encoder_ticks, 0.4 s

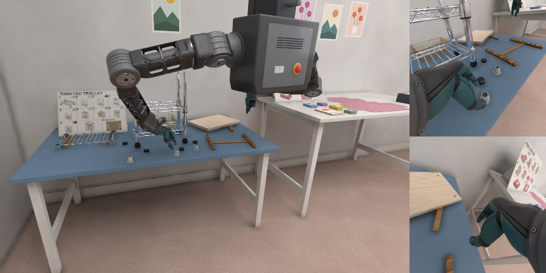R joints 15 56 -40 128 14 -102 104, 427 -319 168, 6 2 -100, 56 -83 2, 25, tips 15 19 124, 15 75 126, 6 44 74, -10 40 66. L joints 60 74 -108 103 140 -23 -57, 364 270 59, -28 -35 -89, -76 65 -1, 25, tips 15 -19 125, 15 -75 126, 6 -43 74, -10 -40 66. Torso joints 286. Base. Camera -684 762 529, 78 -52 -34, -54 -84 2
2213,2690,1593,3500,2205,889,3234,25,15,19,124,15,75,126,6,44,74,-10,40,66,2730,2891,820,3216,3642,1786,1404,25,15,-19,125,15,-75,126,6,-43,74,-10,-40,66,286,0,0,2048

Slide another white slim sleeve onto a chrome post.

2213,2690,1594,3500,2205,889,3234,25,15,19,124,15,75,126,6,44,73,-10,40,65,2663,2850,849,3180,3677,1816,1351,25,15,-19,125,14,-74,126,6,-44,73,-10,-41,66,286,0,0,2048
